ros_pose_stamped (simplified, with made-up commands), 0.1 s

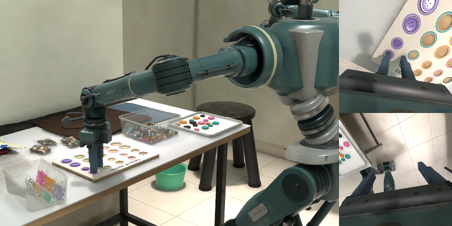R 352 -298 221, 0 0 -100, -5 -100 0, 110. L 302 580 27, 1 0 -100, 51 -86 1, 27. Base. Camera -876 1333 602, 72 -63 -29, -66 -75 1
right_pose: {position: {x: 0.3520, y: -0.2981, z: 0.2213}, orientation: {x: -1.000, y: 0.024, z: 0.000, w: 0.001}}
right_gripper: {position: 0.1100}
left_pose: {position: {x: 0.3018, y: 0.5803, z: 0.0273}, orientation: {x: 0.964, y: 0.266, z: 0.002, w: 0.002}}
left_gripper: {position: 0.0267}
base: {forward: 0.0000, left: 0.0000, turn_left: 0.000}

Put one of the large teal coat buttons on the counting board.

left_pose: {position: {x: 0.3015, y: 0.5715, z: 0.0460}, orientation: {x: 0.966, y: 0.259, z: 0.002, w: 0.003}}
base: {forward: -0.0002, left: 0.0000, turn_left: 0.000}
